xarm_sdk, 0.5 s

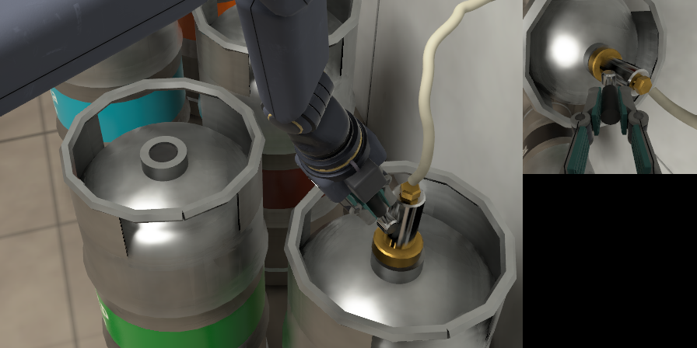R 581 305 684, 44 15 -89, 84 28 46, 17. Camera 310 -250 1357, 18 67 -72, 96 -27 -2
arm.set_servo_cartesian([581.2, 304.5, 684.2, 152.4, -0.3, 108.5])
arm.set_gripper_position(150)

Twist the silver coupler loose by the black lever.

arm.set_servo_cartesian([587.2, 291.9, 685.9, 152.3, 0.2, 130.8])
arm.set_gripper_position(0)
